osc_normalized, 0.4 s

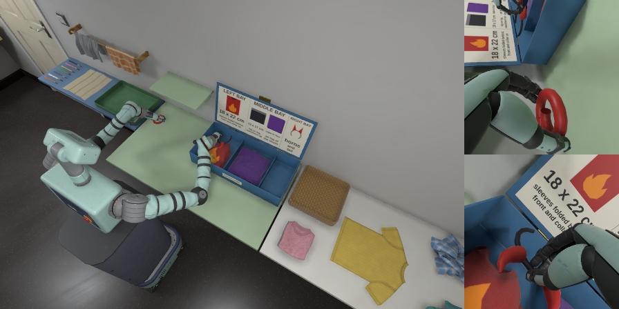R 678 -240 142, 26 0 -97, 97 0 26, 4, tips 13 32 105, 17 48 104, 3 48 105. L 607 160 177, 46 19 -87, -38 93 0, 62, tips 13 -4 105, 17 -78 106, 4 -78 105. Base. Camera -83 -784 1385, 48 28 -83, 51 -86 1

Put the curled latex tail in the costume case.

[0.000, 0.000, 0.000, 0.000, 0.000, 0.000, 1.00, 0.000, 0.000, 0.000, 0.000, 0.000, 0.000, 0.000, 0.000, 0.000, 0.005, -0.001, -0.052, 0.000, 0.000, -0.011, -0.17, 0.000, 0.000, 0.000, 0.000, 0.000, 0.000, 0.000, 0.000, 0.000, 0.000, 0.000, 0.000]
